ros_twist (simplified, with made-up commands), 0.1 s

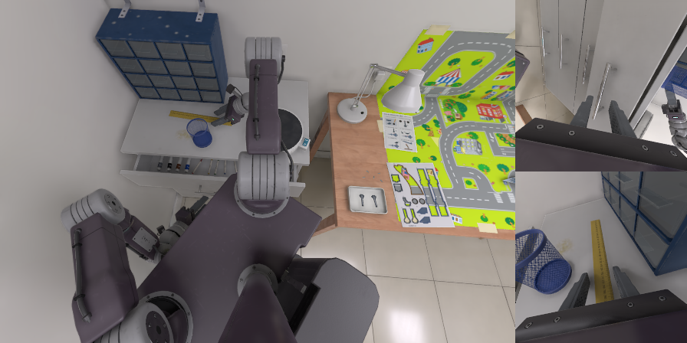R 457 -406 169, 68 35 -64, 46 -89 0, 48. L 274 -92 85, 14 -82 -55, 31 -49 82, 34. Camera -25 -49 937, 22 -31 -92, -81 -58 0

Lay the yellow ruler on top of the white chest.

right_twist: {linear: {x: -0.033, y: -0.013, z: 0.093}, angular: {x: 0.00, y: 0.00, z: 0.00}}
right_gripper: {position: 0.048}
left_twist: {linear: {x: 0.000, y: 0.000, z: 0.000}, angular: {x: 0.00, y: 0.00, z: 0.00}}
left_gripper: {position: 0.034}
